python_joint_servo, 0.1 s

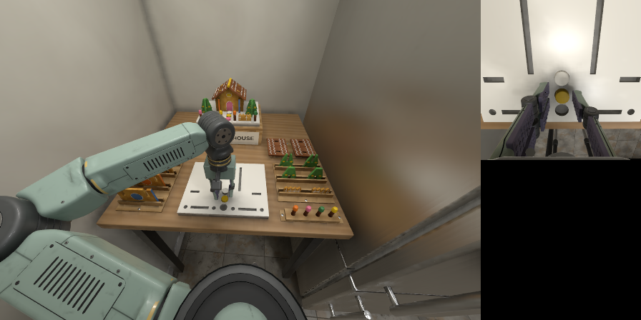R joints -77 101 75 132 72 94 127, 562 56 54, 0 0 -100, -5 -100 0, 35. Torso joints 618. Base. Head 0 43. Camera 239 0 503, 73 0 -68, 0 -100 0
arm.servo_j([-1.351, 1.760, 1.303, 2.297, 1.250, 1.641, 2.210])
arm.gripper.move(0.035)
torso.move(0.618)
base.move(0.000, 0.000, 0.000)
head.move(0.000, 0.751)

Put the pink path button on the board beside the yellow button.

arm.servo_j([-1.294, 1.783, 1.324, 2.151, 1.255, 1.656, 2.199])
arm.gripper.move(0.038)
